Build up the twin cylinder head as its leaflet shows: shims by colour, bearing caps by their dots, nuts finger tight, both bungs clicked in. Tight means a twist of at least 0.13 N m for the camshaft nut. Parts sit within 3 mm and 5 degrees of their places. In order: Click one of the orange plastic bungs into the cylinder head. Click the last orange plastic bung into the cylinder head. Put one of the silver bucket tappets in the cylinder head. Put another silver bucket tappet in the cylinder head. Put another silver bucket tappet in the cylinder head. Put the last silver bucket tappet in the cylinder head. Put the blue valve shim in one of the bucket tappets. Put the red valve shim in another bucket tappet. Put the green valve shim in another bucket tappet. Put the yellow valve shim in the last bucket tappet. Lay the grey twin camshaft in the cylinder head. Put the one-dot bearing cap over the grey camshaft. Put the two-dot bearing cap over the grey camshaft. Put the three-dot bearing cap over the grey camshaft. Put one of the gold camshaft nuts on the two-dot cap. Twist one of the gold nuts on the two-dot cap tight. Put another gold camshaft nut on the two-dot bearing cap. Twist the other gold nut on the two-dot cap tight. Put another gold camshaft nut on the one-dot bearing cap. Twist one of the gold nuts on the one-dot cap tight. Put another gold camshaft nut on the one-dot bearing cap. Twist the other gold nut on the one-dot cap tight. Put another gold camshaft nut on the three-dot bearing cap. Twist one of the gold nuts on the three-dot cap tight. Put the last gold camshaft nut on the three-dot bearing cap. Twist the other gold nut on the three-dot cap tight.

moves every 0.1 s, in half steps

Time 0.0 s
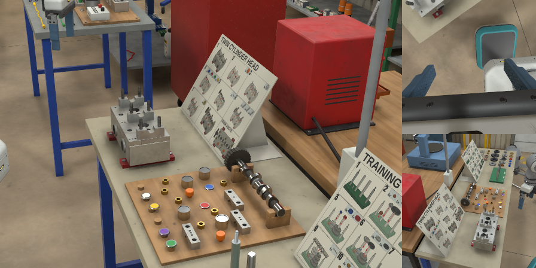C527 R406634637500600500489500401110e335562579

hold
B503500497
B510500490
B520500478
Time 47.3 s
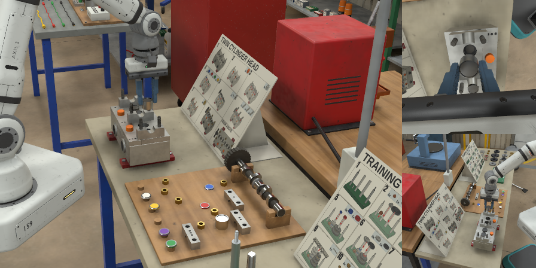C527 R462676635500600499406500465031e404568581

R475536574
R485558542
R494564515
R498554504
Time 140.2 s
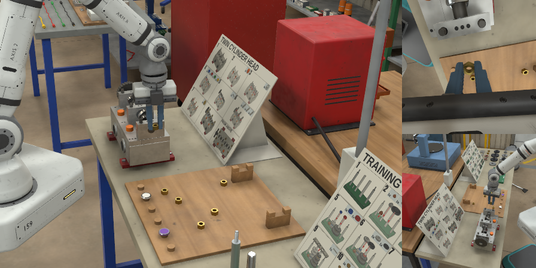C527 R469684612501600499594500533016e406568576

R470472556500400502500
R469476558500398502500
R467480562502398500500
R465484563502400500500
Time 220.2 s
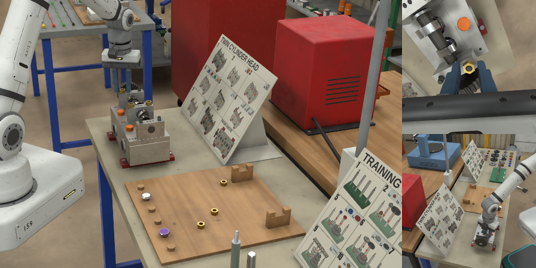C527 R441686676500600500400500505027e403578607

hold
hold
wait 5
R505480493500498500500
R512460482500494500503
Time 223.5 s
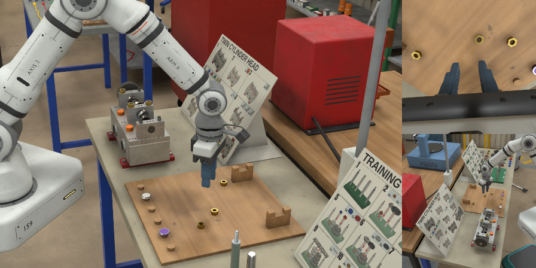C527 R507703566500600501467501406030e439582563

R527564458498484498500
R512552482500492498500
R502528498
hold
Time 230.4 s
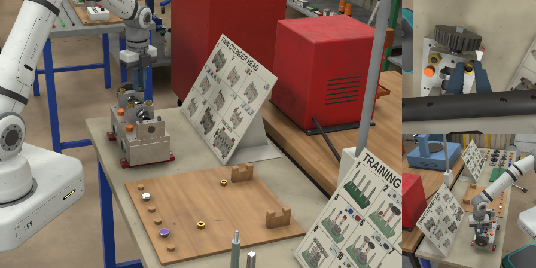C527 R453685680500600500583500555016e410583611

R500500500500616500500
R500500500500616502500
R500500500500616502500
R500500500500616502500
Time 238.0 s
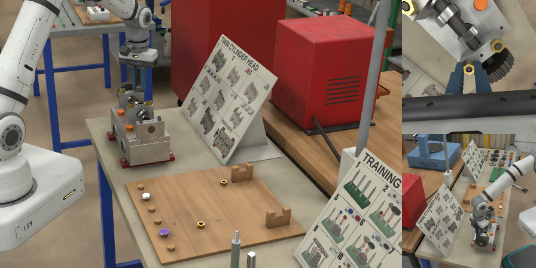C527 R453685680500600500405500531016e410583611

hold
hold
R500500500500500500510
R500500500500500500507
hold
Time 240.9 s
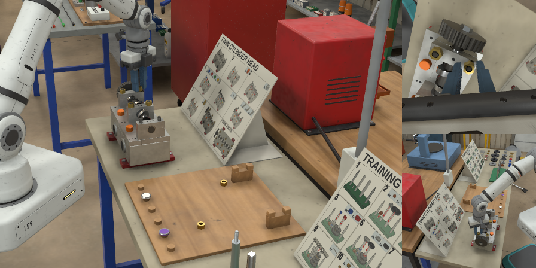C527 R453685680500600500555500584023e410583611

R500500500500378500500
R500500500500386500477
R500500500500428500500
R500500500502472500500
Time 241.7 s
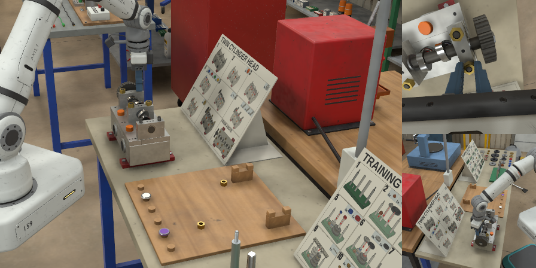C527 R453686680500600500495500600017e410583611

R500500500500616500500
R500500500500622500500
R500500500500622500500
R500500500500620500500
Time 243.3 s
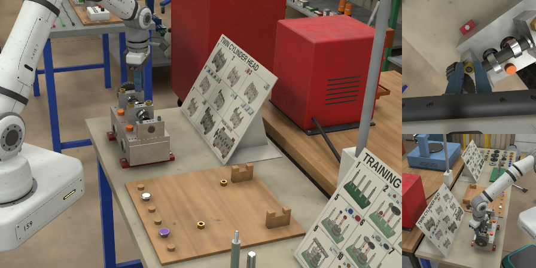C527 R453686680500600500473500404016e410583611

R500500500500622500500
R500500500502622500500
R500500500502620500500
R500500500500620500500
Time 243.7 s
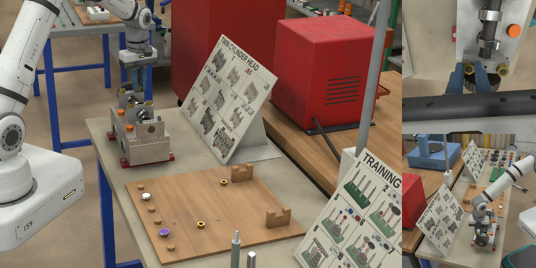C527 R453686680500600500409500459016e410583611

R500500500500622500500
R500500500500614500500
R500500500500572500500
R500500500500528500500
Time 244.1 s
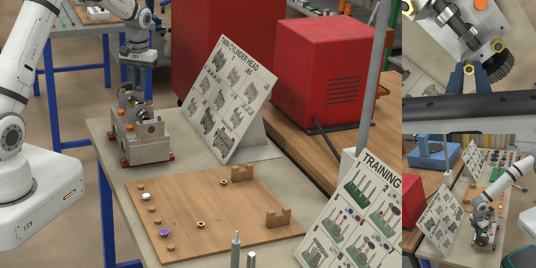C527 R453686680500600500405500531016e410583611

hold
hold
R500500500500500500510
R500500500500500500507
hold
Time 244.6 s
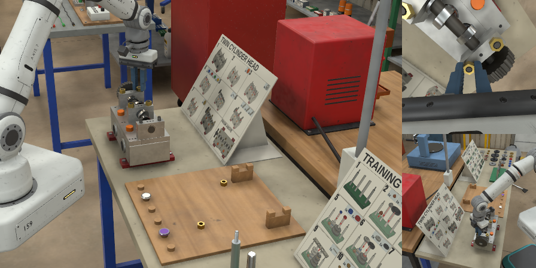C527 R453686680500600500406500533017e410583611

hold
R500498500502492500500
R500498500500450500500
R500500500500404500500
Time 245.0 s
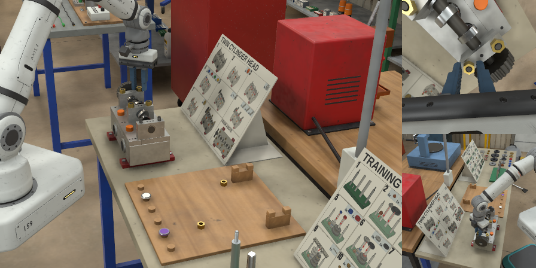C527 R453686680500600500402500520023e410583611

R500500500500380500500
R500500498500376500500
R500498500500376500500
R500500500500376500500
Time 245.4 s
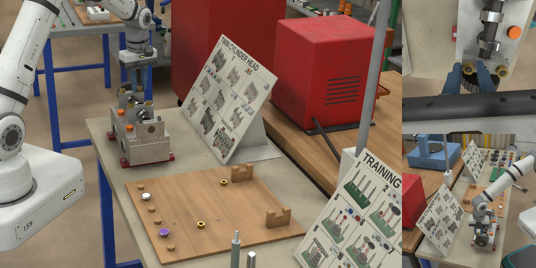C527 R453686680500600500422500438023e410583611

R500500500500376500500
R500500500500376500500
R500500500500376500500
R500500500500376500500
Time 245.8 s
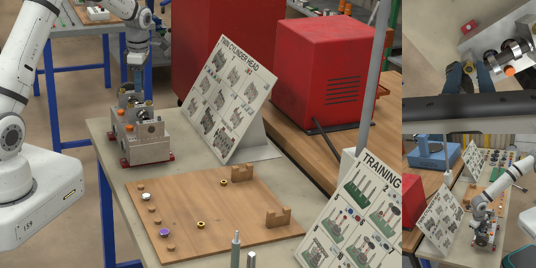C527 R453686680500600500500500400023e410583611

R500500500500374500500
R500498500500374498500
R500500500500376498500
R500500500500384500477
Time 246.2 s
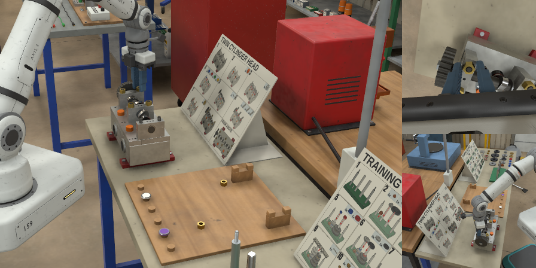C527 R453686680500600500578500437023e410583611

R500500500500426500500
R500500500500470500500
hold
R500500498500508500500
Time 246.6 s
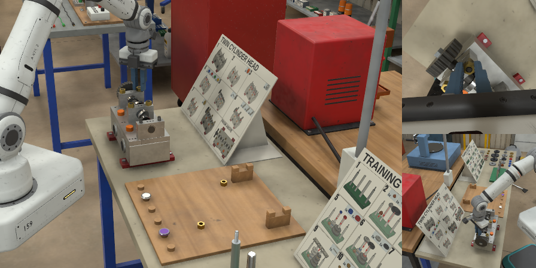C527 R453686680500600500594500467017e410583611

R500500498500548500500
R500500498500592500500
R500500498500614500500
R500500498500618502500
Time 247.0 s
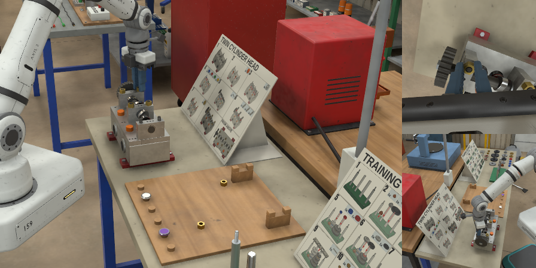C527 R453686680500600500564500423016e410583611

R500500500500620502500
R500500500500620502500
R500500500500620500500
R500500500500618500500
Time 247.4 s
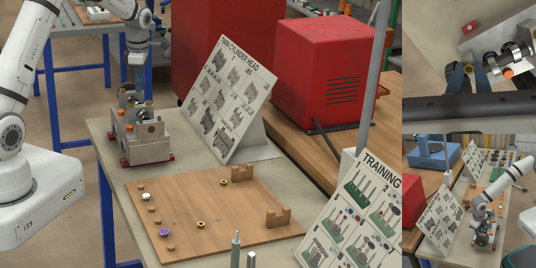C527 R453686680500600500484500401016e410583611

R500500500500618500500
R500500500500618502500
R500500500500620502500
R500500500500618500500
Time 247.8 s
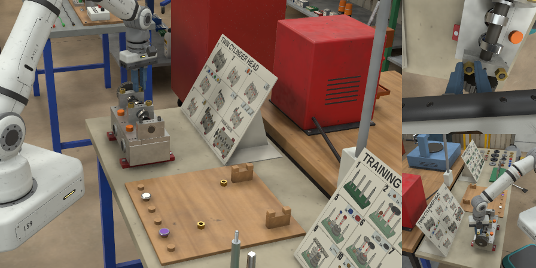C527 R453686680500600500415500448016e410583611

R500500500500610500500
R500500500500596500500
R500500500500560500500
R500500500500524500500
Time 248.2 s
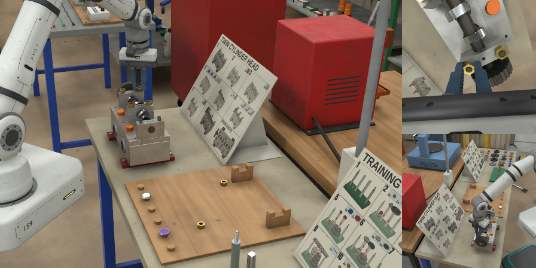C527 R453686680500600500400500509017e410583611

hold
hold
R500500500500502500510
hold
hold
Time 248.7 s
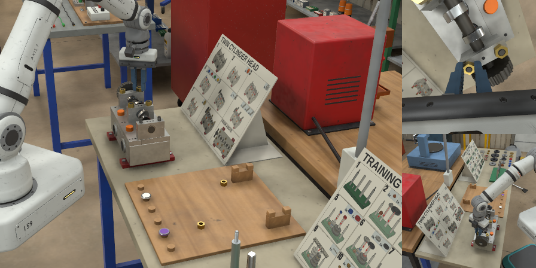C527 R453686680500600500401500511017e410583611

hold
hold
hold
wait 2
R505478493500496500500
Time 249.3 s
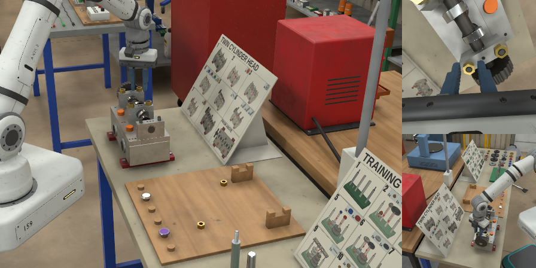C527 R453686680500600500401500511027e410583611

R514460482500488500504
R535462456500472500500
R554480429500454500500
R566496414500440500500
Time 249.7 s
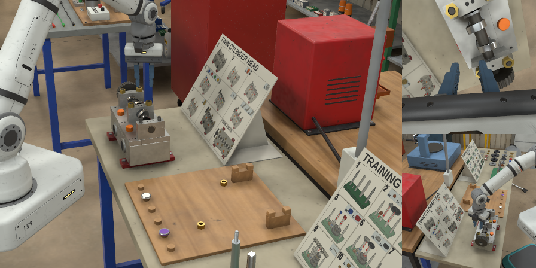C527 R460680672500600500400500492031e411579605

R568504411500434500500
R566512414500430500500
R566516414500428498500
R566518412500424498500
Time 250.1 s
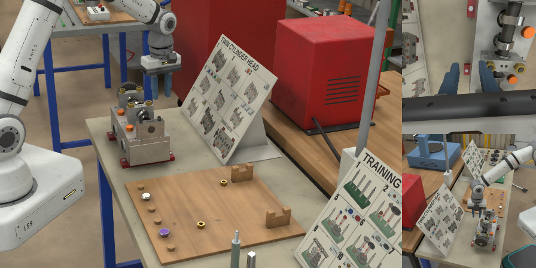C527 R474682654500600501416500446031e416577597

R566520414498422498500
R566524414498420498500
R566526416500418500500
R566526414500418500500
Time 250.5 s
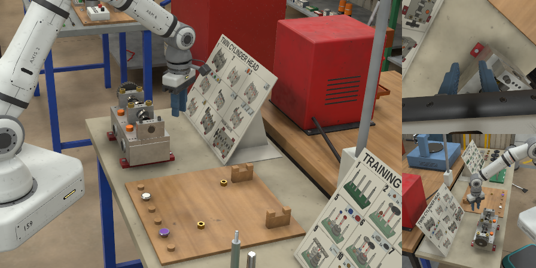C527 R487687635500600501459500409031e423578591

R566528414498420498500
R565530416498422498500
R563532416500424498500
R565536416500426498500
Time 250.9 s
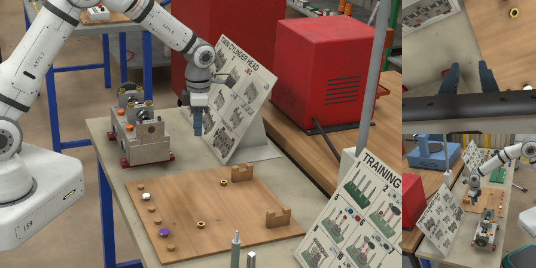C527 R501693618500600500514500401031e432581585

R565538418500428498500
R561542420498434500500
R558544425498442500500
R545540440500454498500
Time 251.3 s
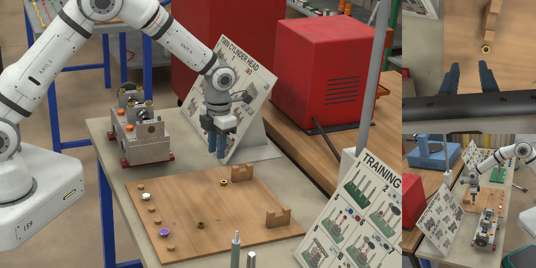C527 R514702601499600500558501419031e442588579

R531530460500468498500
R514516480
hold
hold
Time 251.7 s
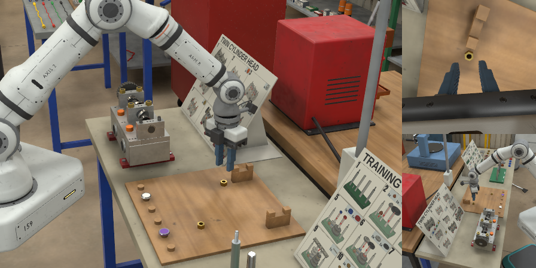C527 R518706595500600500569500428031e446591577

R500500500500498500500
R500500500
R500500500500500500500
R498502500
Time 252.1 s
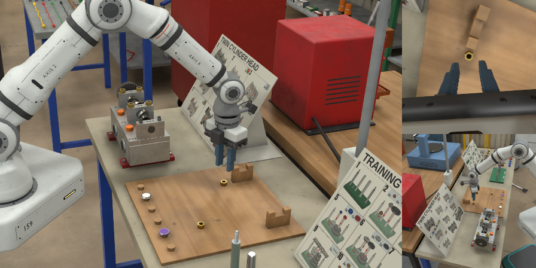C527 R518706595500600500570500428031e446591577

R500522500
R500544498
R502556498
R500552500
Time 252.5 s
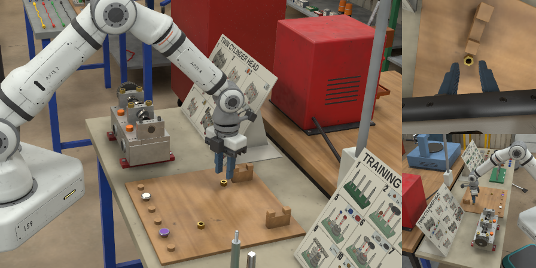C527 R518713595500600500570500428031e450594578

R500540500
R498526500
R500512500
hold
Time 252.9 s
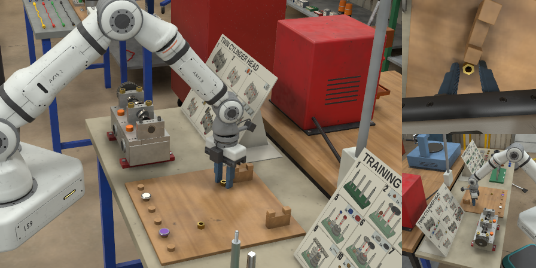C527 R518720595500600500570500428031e452597579

hold
R500498500500498500470
hold
hold
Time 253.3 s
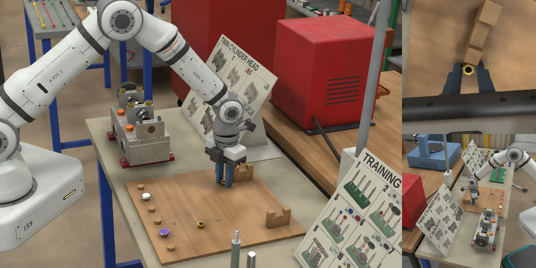C527 R518719595500600500570500429018e452597579

hold
hold
hold
R498478500
R496454500500496500500
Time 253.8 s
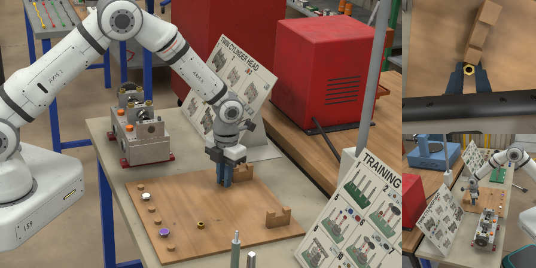C527 R518718595500600500570500429016e452597579

R485436508500476500500
R470430516500452500500
R452432524500428500500
R439436527500412500500
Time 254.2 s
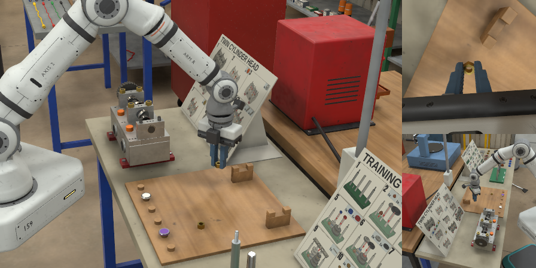C527 R512704598500600500589500454016e442587578

R435446530500406500500
R435452532500404500500
R437456530500404500500
R439460529500404500500
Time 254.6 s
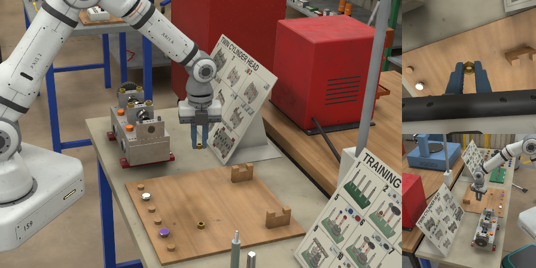C527 R499694604500600500598500521016e430578579

R439462529500404500500
R437466530500404500500
R435466532500404500500
R433468532500404500500
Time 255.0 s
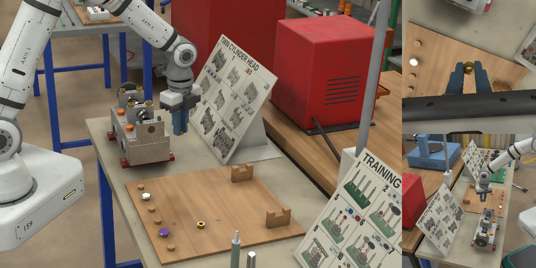C527 R486687611501600500562499579016e418572579

R431468532498404500500
R429470533500404500500
R424472537500404502500
R422478537500410502500
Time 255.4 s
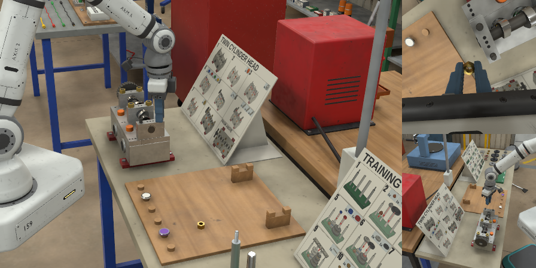C527 R471681618500600500497500600016e407568577

R433486532500428500500
R450496522500450500500
R473502511500474502500
hold
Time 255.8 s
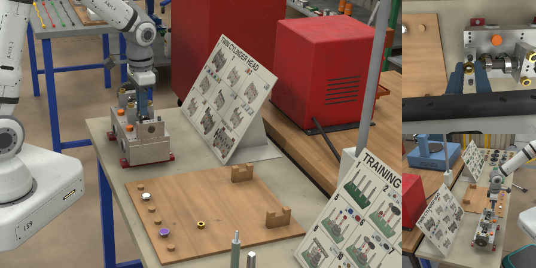C527 R460679623500600500459500591016e401566577

hold
hold
R498514500
R496528500500498500500
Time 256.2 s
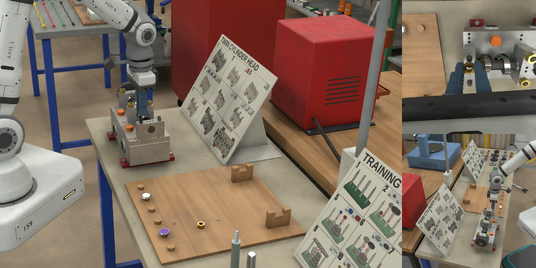C527 R460680623500600500459500591016e401566577

R496532500
R498526500
R500514500
hold
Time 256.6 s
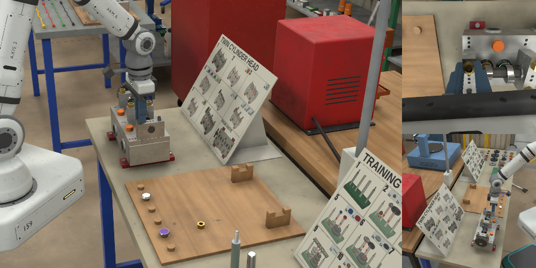C527 R459685623500600500458500591017e403567579

hold
R500500500500550500500
R500500500500598500500
R500500500500622500500
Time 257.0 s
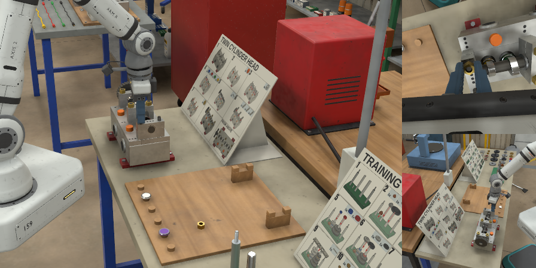C527 R459685623500600500490500600016e403567579

R500500500500624500500
R500500500500624500500
R500500500500624500500
R500500500500624500500
